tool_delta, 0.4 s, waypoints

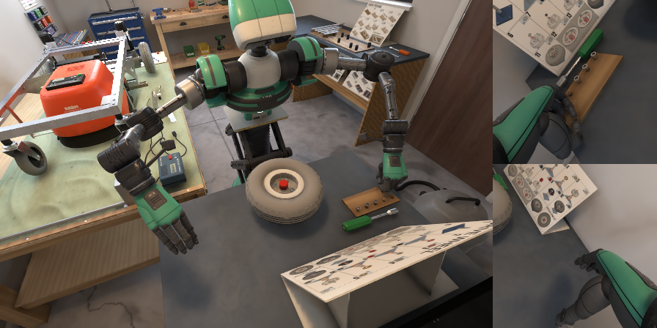R -202 496 305, 0 100 0, 74 0 -68, 95, tips 15 -8 124, 21 102 126, 4 102 125, -12 103 122, -27 100 104. L 449 682 558, 0 100 -1, 11 1 99, 2, tips 18 -34 106, 19 -57 108, 6 -44 64, -10 -42 58, -21 -41 52. Base. Camera 690, -5 69 73, 100 7 0

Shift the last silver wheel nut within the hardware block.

R500500500500500500501t500499500i500501499m500500500l500501499 L500498482500500500498t500497499i501504498m500500500r500500500l500500500 B500500500
